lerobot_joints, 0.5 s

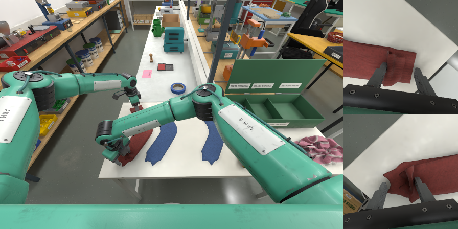R joints 81 -17 -108 82 -97 74 38, 399 235 19, 0 0 -100, 89 -45 0, 60. L joints 89 27 -117 65 101 -64 -28, 724 230 20, 0 -1 -100, 90 44 0, 60. Torso joints 694. Base. Head 0 49. Camera 135 2 632, 66 0 -75, 0 -100 0
{"right_j1.pos": 80.7, "right_j2.pos": -16.5, "right_j3.pos": -108.2, "right_j4.pos": 82.1, "right_j5.pos": -97.3, "right_j6.pos": 73.5, "right_j7.pos": 38.0, "right_grip.pos": 55, "left_j1.pos": 88.8, "left_j2.pos": 26.5, "left_j3.pos": -117.0, "left_j4.pos": 65.0, "left_j5.pos": 101.4, "left_j6.pos": -64.1, "left_j7.pos": -27.9, "left_grip.pos": 54, "t1.pos": 693.9, "forward.pos": 0.0, "left.pos": 0.0, "turn_left.pos": 0.0, "pan.pos": -0.1, "tilt.pos": 48.6}

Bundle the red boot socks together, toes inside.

{"right_j1.pos": 81.0, "right_j2.pos": -17.7, "right_j3.pos": -109.9, "right_j4.pos": 82.0, "right_j5.pos": -99.5, "right_j6.pos": 73.7, "right_j7.pos": 40.0, "right_grip.pos": 55, "left_j1.pos": 88.7, "left_j2.pos": 26.5, "left_j3.pos": -117.0, "left_j4.pos": 64.9, "left_j5.pos": 101.4, "left_j6.pos": -64.1, "left_j7.pos": -28.0, "left_grip.pos": 54, "t1.pos": 693.8, "forward.pos": 0.0, "left.pos": 0.1, "turn_left.pos": 0.0, "pan.pos": -0.1, "tilt.pos": 48.6}
